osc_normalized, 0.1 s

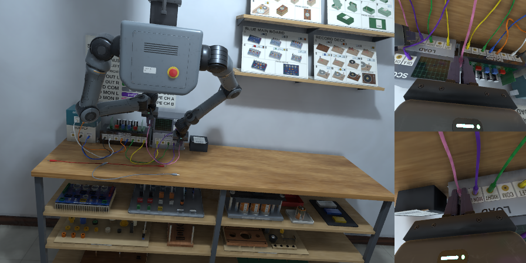R 471 -148 857, 62 -2 -78, 2 100 -1, 10. L 413 49 995, 42 -1 -91, 3 100 0, 10. Base. Camera -1288 -31 1549, 94 -12 -32, -9 -99 11

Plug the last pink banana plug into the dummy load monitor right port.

[0.000, 0.000, 0.000, 0.000, 0.000, 0.000, 0.57, 0.000, 0.000, 0.000, 0.000, 0.000, 0.000, 1.00, 0.000, 0.000, 0.000]
